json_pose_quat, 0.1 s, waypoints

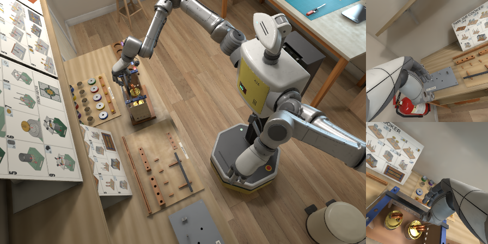R 662 -401 1090, -3 2 -100, 99 -14 -3, 24, tips 15 30 135, 26 70 136, 7 71 136, -11 43 71. L 426 361 1255, 0 0 -100, -96 -26 0, 35, tips 14 -25 134, 26 -77 136, 7 -77 135, -11 -43 71. Base. Camera 659 554 2061, -15 -50 -85, -90 42 -8
{"right": {"position": [0.662, -0.401, 1.090], "rotation": [0.018, -0.754, -0.656, 0.003], "gripper": 0.024, "thumb": [0.015, 0.030, 0.135], "index": [0.026, 0.070, 0.136], "middle": [0.007, 0.071, 0.136], "ring": [-0.011, 0.043, 0.071]}, "left": {"position": [0.426, 0.361, 1.255], "rotation": [0.001, 0.795, -0.606, 0.002], "gripper": 0.035, "thumb": [0.014, -0.025, 0.134], "index": [0.026, -0.077, 0.136], "middle": [0.007, -0.077, 0.135], "ring": [-0.011, -0.043, 0.071]}, "base": [0.000, 0.000, 0.000]}

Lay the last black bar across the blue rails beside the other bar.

{"right": {"position": [0.647, -0.313, 1.113], "rotation": [0.018, -0.750, -0.661, 0.002], "gripper": 0.027, "thumb": [0.015, 0.029, 0.135], "index": [0.026, 0.072, 0.136], "middle": [0.007, 0.073, 0.136], "ring": [-0.011, 0.044, 0.071]}, "left": {"index": [0.026, -0.076, 0.136]}}
